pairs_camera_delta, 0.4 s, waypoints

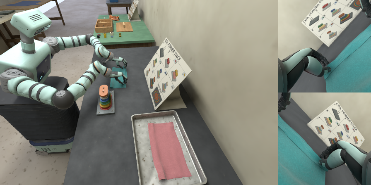R -114 -72 942, 34 68 65, 94 -30 -18, 8, tips 11 30 103, 18 47 106, 3 55 105. L -128 -203 1086, 34 68 65, -94 30 18, 11, tips 13 -30 104, 18 -52 105, 3 -55 105. Base. Camera 1403, 0 -74 -67

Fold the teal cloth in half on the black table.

R: position x=+16 y=-3 z=-1 rotation rx=+0.2 ry=-0.2 rz=+0.4 grip=+26 thumb thumb_x=+1 thumb_y=-15 thumb_z=+1 index index_x=+0 index_y=+16 index_z=-1 middle middle_x=+0 middle_y=+7 middle_z=+1 | L: position x=+16 y=-2 z=+0 rotation rx=+0.0 ry=-0.3 rz=+0.3 grip=+24 thumb thumb_x=+0 thumb_y=+15 thumb_z=+1 index index_x=+0 index_y=-10 index_z=+0 middle middle_x=+0 middle_y=-7 middle_z=+0 | base forward=+0 left=+1 turn_left=+0.0
